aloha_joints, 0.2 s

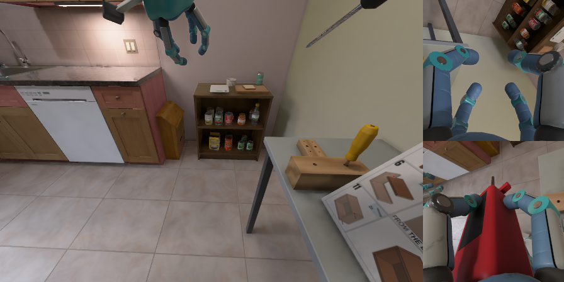R joints 137 61 -130 123 79 -9 -128, 469 -93 441, 49 59 -64, -41 -50 -77, 35, tips 0 -25 122, 23 0 123, 0 23 123, -25 0 123. L joints 69 62 -56 125 58 -88 -15, 486 221 345, 58 0 -81, -1 100 0, 46, tips 0 30 123, 30 0 123, 0 -30 123, -30 0 123. Torso joints 580. Base. Head 22 35. Camera 156 32 371, 75 31 -58, 38 -93 0
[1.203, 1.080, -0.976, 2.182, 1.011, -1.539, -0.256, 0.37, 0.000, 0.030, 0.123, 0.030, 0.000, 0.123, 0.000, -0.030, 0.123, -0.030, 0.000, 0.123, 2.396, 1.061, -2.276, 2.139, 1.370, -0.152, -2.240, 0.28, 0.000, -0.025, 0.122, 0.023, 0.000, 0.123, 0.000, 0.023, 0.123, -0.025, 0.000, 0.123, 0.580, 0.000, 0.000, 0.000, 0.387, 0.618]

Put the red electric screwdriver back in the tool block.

[1.206, 1.074, -0.978, 2.175, 1.010, -1.542, -0.257, 0.37, 0.000, 0.030, 0.123, 0.031, 0.000, 0.122, 0.000, -0.030, 0.123, -0.030, 0.000, 0.123, 2.402, 1.057, -2.291, 2.134, 1.388, -0.137, -2.259, 0.16, 0.000, 0.002, 0.107, -0.015, 0.000, 0.097, 0.000, -0.014, 0.097, 0.013, 0.000, 0.098, 0.580, 0.004, -0.001, 0.054, 0.387, 0.618]
